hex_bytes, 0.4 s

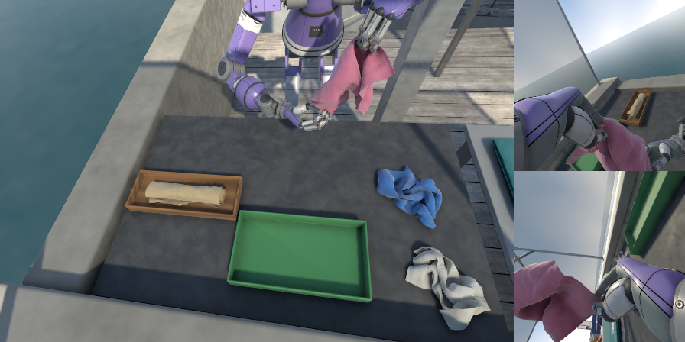R 143 642 609, 90 -43 -5, 6 24 -97, 2, tips 16 40 123, 21 56 124, 4 59 125, -13 58 122. L 208 395 576, -31 95 -4, 73 26 64, 0, tips 17 -42 123, 21 -56 126, 4 -56 125, -13 -50 121. Base. Camera 1647, -9 85 52, 99 11 0

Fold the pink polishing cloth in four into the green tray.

800800800800800800FFF82091B79B7F37607D48007AE7E17FC7D6800800800800800800800FFF800800800800800800800800800800800800800800800
